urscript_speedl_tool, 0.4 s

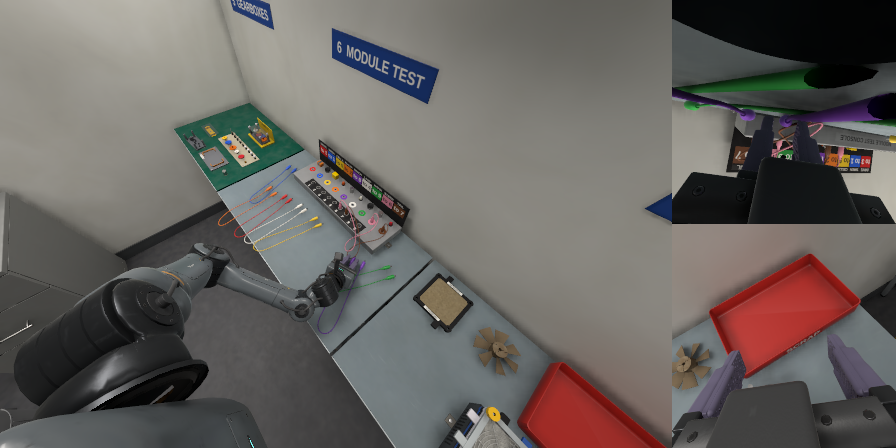R 501 573 -218, 71 67 20, 27 0 -96, 94. L 60 776 377, 45 50 74, -85 0 52, 25. Base. Head 50 55. Camera 798, 0 82 58, 100 0 0

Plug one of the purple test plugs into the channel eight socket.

speedl(in_tool([0.000, 0.000, 0.000, 0.00, 0.00, 0.00]), a=5) # right
rq_move(0) # right
speedl(in_tool([0.004, 0.001, 0.007, 0.00, 0.00, 0.00]), a=5) # left
rq_move(255) # left
set_base([0.000, 0.000, 0.000])
set_head([0.00, 0.00])
